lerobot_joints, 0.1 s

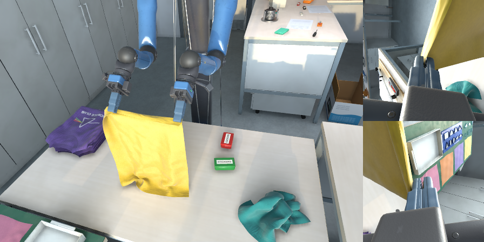R joints -14 31 89 -12 -68 -77, 754 -98 1201, 80 -1 -60, 60 0 80, 3. L joints -6 29 92 -6 -68 -84, 754 167 1200, 80 1 -60, -60 0 -80, 3. Torso joints 840. Base. Camera 1349 424 1713, -72 -30 -63, -32 94 -8
{"right_j1.pos": -13.6, "right_j2.pos": 30.5, "right_j3.pos": 89.3, "right_j4.pos": -12.3, "right_j5.pos": -68.4, "right_j6.pos": -77.3, "right_grip.pos": 3, "left_j1.pos": -5.8, "left_j2.pos": 28.7, "left_j3.pos": 92.2, "left_j4.pos": -5.6, "left_j5.pos": -68.2, "left_j6.pos": -84.3, "left_grip.pos": 3, "t1.pos": 840.0, "forward.pos": 0.0, "left.pos": 0.0, "turn_left.pos": 0.0}

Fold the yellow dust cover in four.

{"right_j1.pos": -14.0, "right_j2.pos": 26.5, "right_j3.pos": 93.9, "right_j4.pos": -13.0, "right_j5.pos": -70.2, "right_j6.pos": -77.7, "right_grip.pos": 0, "left_j1.pos": -5.8, "left_j2.pos": 24.4, "left_j3.pos": 96.9, "left_j4.pos": -6.7, "left_j5.pos": -69.1, "left_j6.pos": -83.8, "left_grip.pos": 0, "t1.pos": 840.0, "forward.pos": 0.0, "left.pos": -0.2, "turn_left.pos": 0.0}
